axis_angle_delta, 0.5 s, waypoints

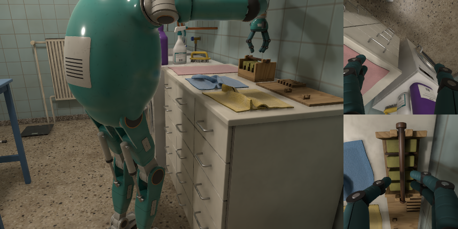R 569 -373 1009, 0 -2 -100, 82 -58 1, 36, tips 0 -27 145, 12 26 147, -12 26 147. L 400 272 1030, 14 0 -99, 0 100 0, 126, tips 0 75 145, 12 -74 147, -12 -74 147. Base. Camera -716 -889 1133, 72 61 -34, 64 -77 -1

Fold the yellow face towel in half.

right position: -0.9 0.4 1.7; gripper: 3.6; thumb: 0.0 0.0 0.0; index: 0.0 0.0 0.0; middle: 0.0 0.0 0.0
left position: 0.0 0.0 0.1; rotation: 0.01 -1.00 -0.01 0.1
base: 0.0 0.0 0.0
